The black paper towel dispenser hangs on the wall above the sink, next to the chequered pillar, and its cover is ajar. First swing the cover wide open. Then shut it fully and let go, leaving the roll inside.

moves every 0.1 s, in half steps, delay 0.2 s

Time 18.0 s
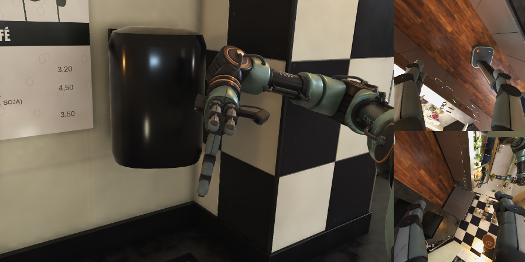C517 R506553385486540409515410458126t500425646i512574647m488574647e588546461 L487541211500600500517500599126t500575645i512426647m488426647e556516189

R493512483463500503500e493570492
R495514491463500503500
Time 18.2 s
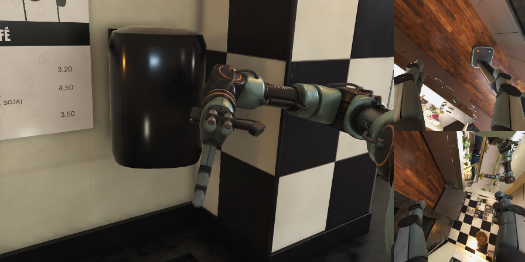C517 R504554382487526404517405472126t500425646i512574647m488574647e587552461 L487541211500600500517500599126t500575645i512426647m488426647e556516189

R494516496459502503500
R499520503454506502500
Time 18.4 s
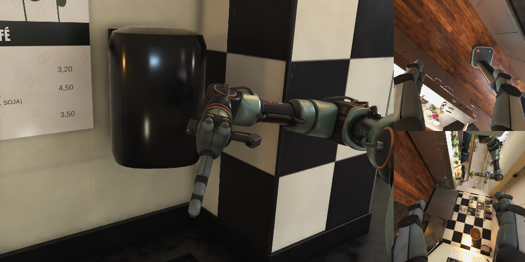C517 R503556381487512402518403486126t500425646i512574647m488574647e587560460 L487541211500600500517500599126t500575645i512426647m488426647e556516189

R502524514448508500500
R507522529443512499500
